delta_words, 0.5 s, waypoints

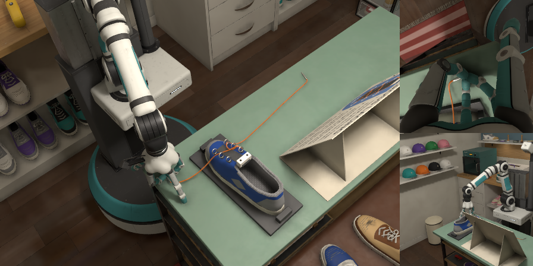R -196 1108 636, 0 100 -2, 60 1 80, 1, tips 0 -8 132, 98 -32 141, 5 5 132, -7 9 135, -94 -31 142. Base. Camera 1114, -7 81 58, 100 8 0

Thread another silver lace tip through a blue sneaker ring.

R left 1 down 2 tipaway 1 open 2t500499500i501500500m500501500r499501500l501501501 B500500500
